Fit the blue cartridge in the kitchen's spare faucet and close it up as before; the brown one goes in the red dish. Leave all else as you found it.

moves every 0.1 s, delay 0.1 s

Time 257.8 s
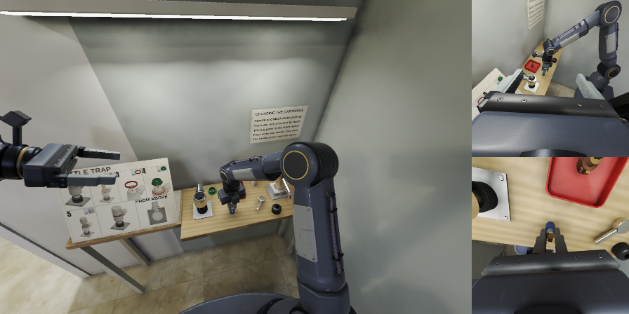C538 R496662359500600500589500546015e540555315 L426566324582542539548488413110e420539234

R517466508500499500500
R529463514500498501500
R536465518500497500500
R540467519500497500500
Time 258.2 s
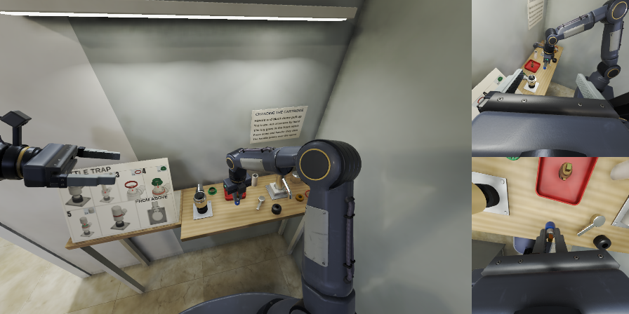C538 R504647363499600500588501548015e547551310 L426566324582542539548488413110e420539234

R540468520500497500500
R540469520500497500500
R540470520
R542471521500498500500
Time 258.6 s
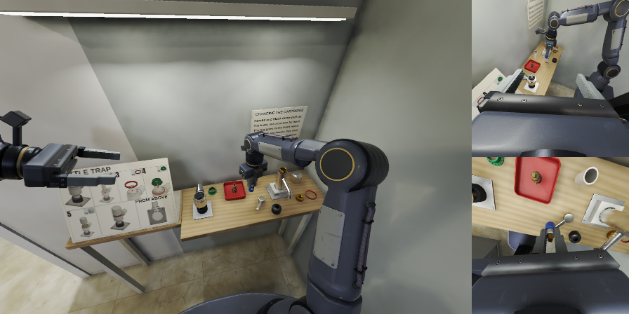C538 R520634372499600500586501552015e555549307 L426566324582542539548488413110e420539234

R543474521501497500500
R544477522501497499500
R544480522500497499500
R544484522500497500500
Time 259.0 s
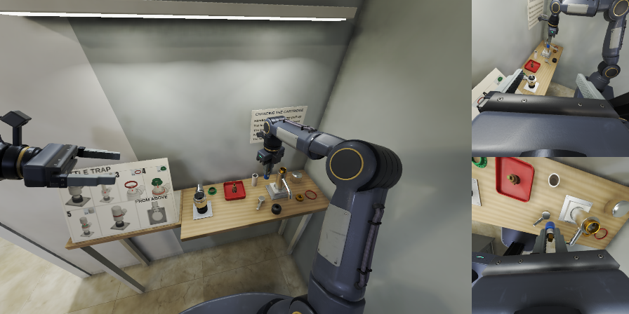C538 R538624381500600500584500555015e561550307 L426566324582542539548488413110e420539234

R544488522500497500500
R538492519
R529496514500498500500
R517498508
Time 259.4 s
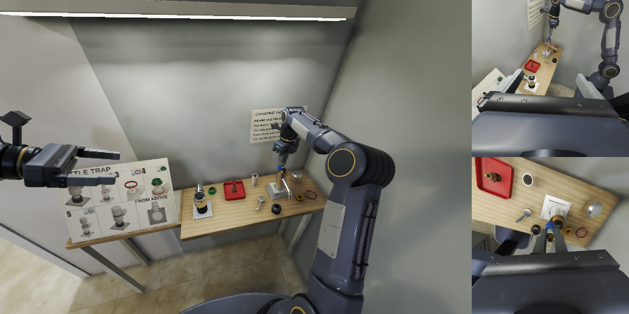C538 R555619390499600500582501558015e564555312 L426566324582543539548488413110e420539234

hold
hold
hold
hold
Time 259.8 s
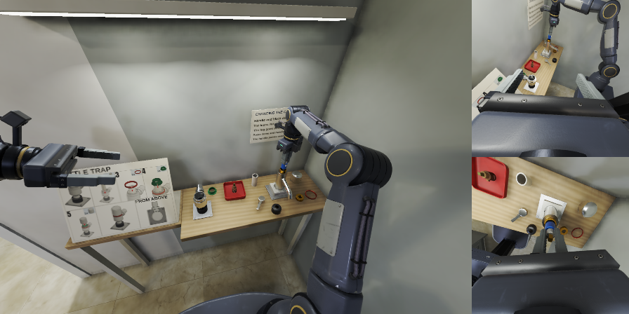C538 R558619392499600500581501559015e565557314 L426566324582543539548488413110e420539234

hold
hold
R499500499
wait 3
R500500499
R501502498501500499500
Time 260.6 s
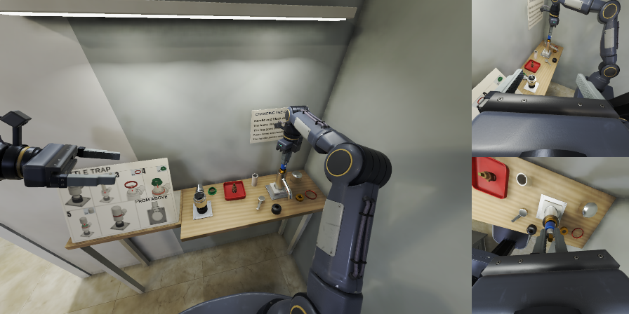C538 R558619392499600500581501559015e565557314 L426566324582543539548488413110e420539234

R501504498
R500504499
R500505499500499500500
R501505499
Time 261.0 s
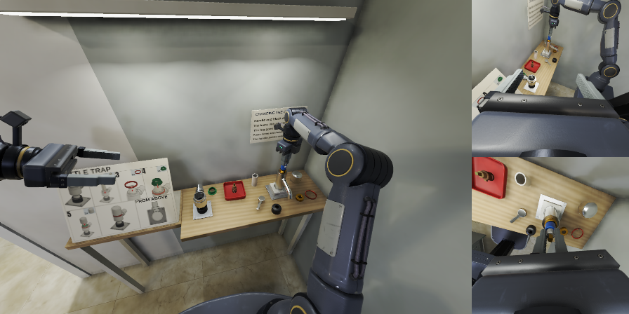C538 R558621392500600501581499559015e565556313 L426566324582543539548488413110e420539234

R501505499
R500505499
R500505499
R500504499
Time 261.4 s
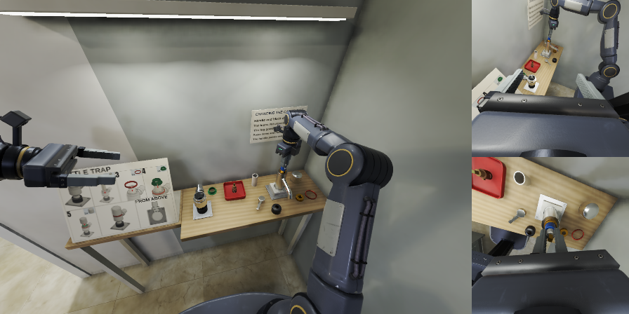C538 R558624391500600500581500559015e565557313 L426566324582543539548488413110e420539234

R500505499
R500505499
R500505499
R500504499
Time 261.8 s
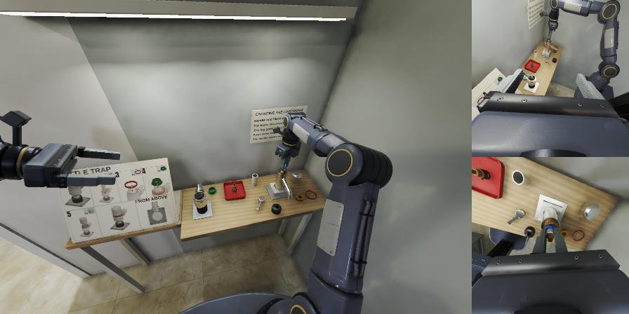C538 R558626391500600501581499559015e566557314 L426566324582543539548488413110e420539234

R500505499
R500505499
R500505499
R500504499
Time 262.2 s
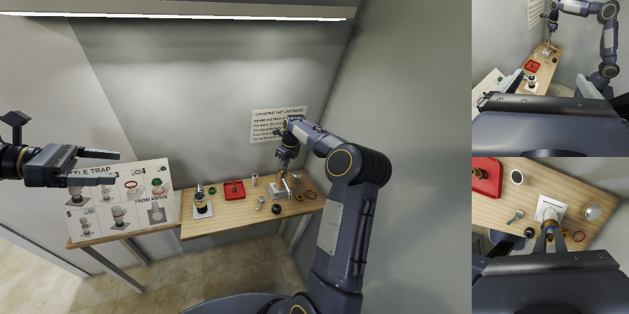C538 R558628392500600500581499559015e566557314 L426566324582543539548488413110e420539234

R500503499
hold
hold
R500499499
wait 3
R500499499500500500540
R500499499500500500540
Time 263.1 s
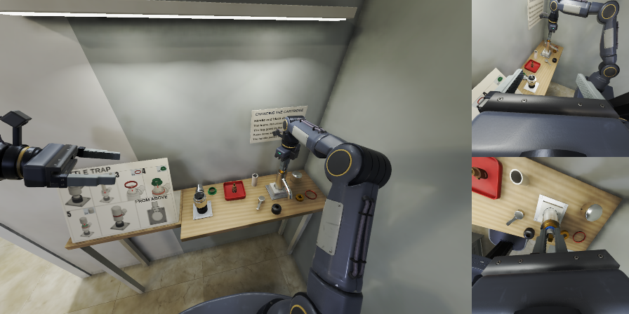C538 R558629392500600500581500559015e566557314 L426566324582543539548488413110e420539234

R500499499500500500540
R500499499500500500537
hold
hold
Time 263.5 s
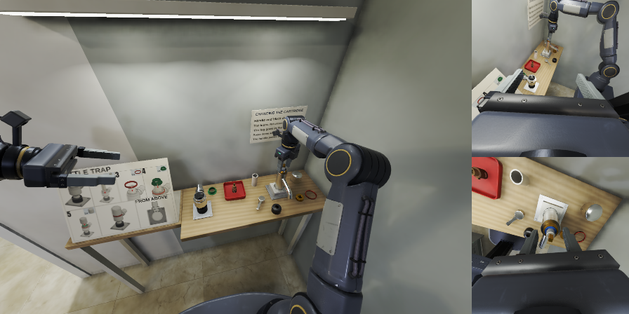C538 R558629392500600500581500559050e566558314 L426566324582543539548488413110e420539234

R501496499
R501486499
R503476497500499500500
R511470493500494500500
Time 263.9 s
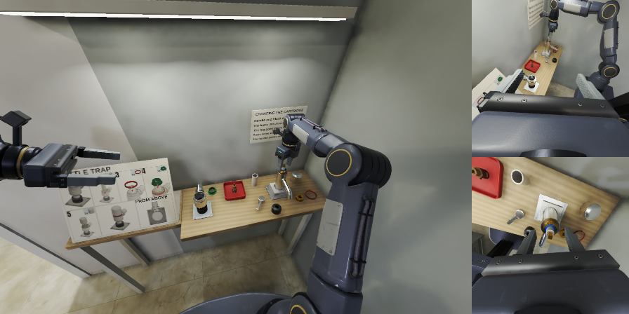C538 R558627391500600500581500559058e566557314 L426566324582543539548488413110e420539234

R520478489500489500500
R524502488500485500500
R523525488500482500500
R521536489500480500500
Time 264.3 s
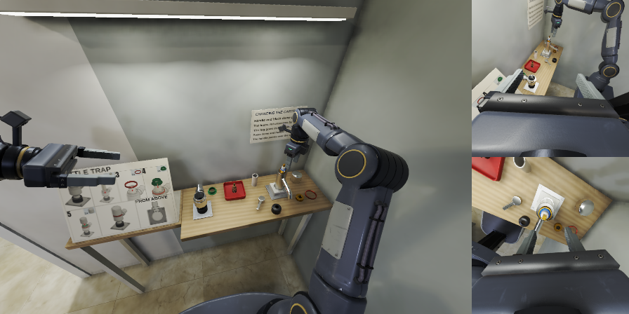C538 R566622388500600500569500572058e569555310 L426566324582542539548488413110e420539234

R520539490500480500500
R519541490500480500500
R518541490500481500500
R518541490500481500500
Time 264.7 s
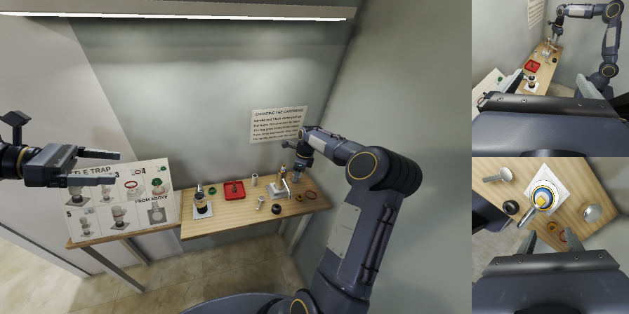C538 R574638384500600500546500589058e575556309 L426566324582543539548488413110e420539234

R517542491500480500500
R516541491501481500500
R515537492501483500500
R512528493500487500500
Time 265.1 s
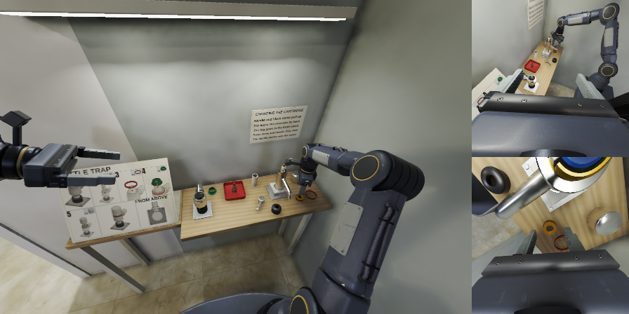C538 R581656380500600500519500598058e580560310 L426566324582543539548488413110e420539234

R508518495500491500500
R504508497
hold
R499499500500500500500
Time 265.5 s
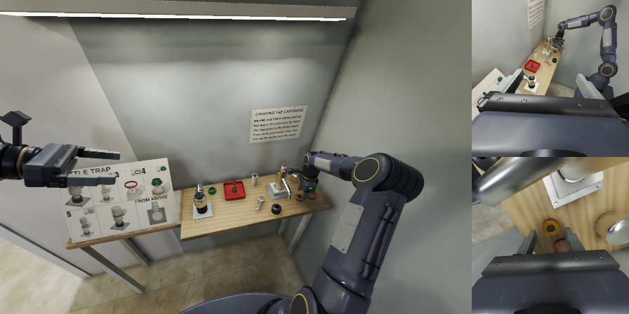C538 R584663379500600500509500600058e583563312 L426566324582543539548488413110e419539234

hold
hold
R500499499
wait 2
R500506499
R500512499
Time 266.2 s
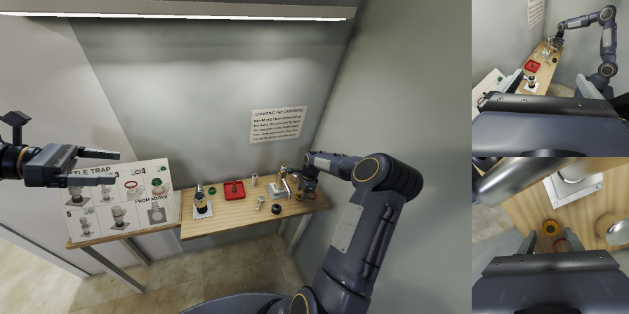C538 R584663379500600500508500600058e583563312 L426566324582543539548488413110e420539234

R500515499
R501512500
R501510499
R500508499
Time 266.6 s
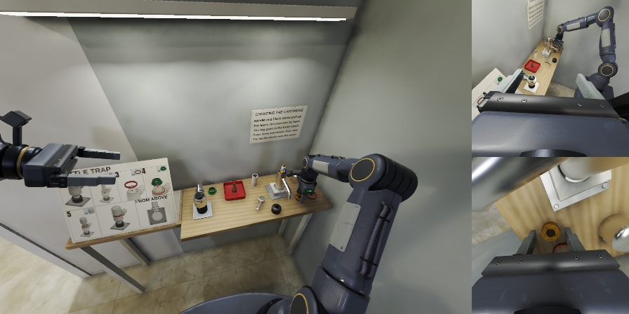C538 R583668379500600500508500600058e583566314 L426566324582543539548488413110e420539234

R500504499
hold
hold
hold
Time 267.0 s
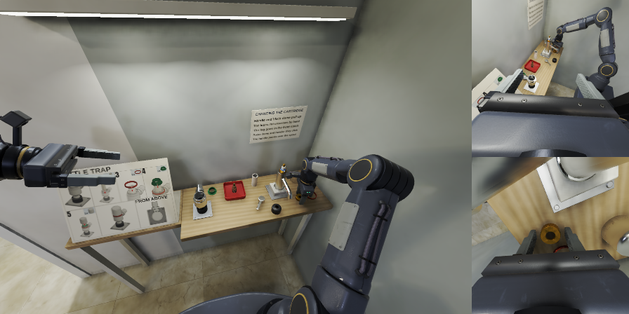C538 R584670379500600500509500600058e583567315 L426566324582543539548488413110e420539234

hold
R500499499500500500460
R500499499500500500460
R500499499500500500460
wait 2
R500499499500500500460
R500499499500500500490
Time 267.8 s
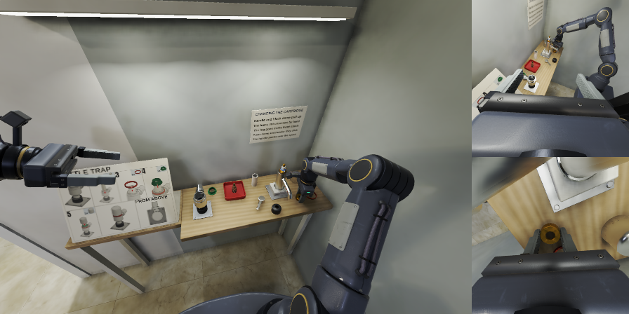C538 R584670379500600500509500600039e583567315 L426566324582543539548488413110e420539234

R500499499500500500490
R500493499500500500490
R500483499
R497469501501496500500
R494456503500489500500
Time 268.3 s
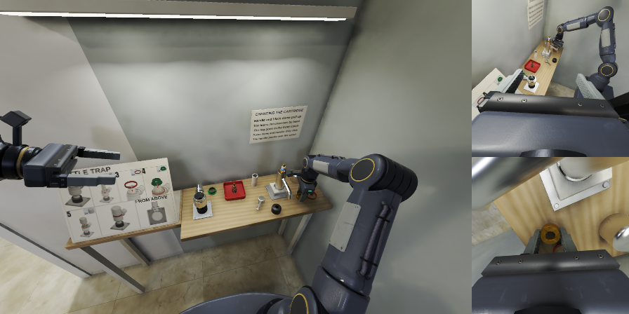C538 R584666379500600500508500600039e583565314 L426566324582543539548488413110e419539234

R490448504500482500500
R487446505500478500500
R486447506500475500500
R485446507500474500500
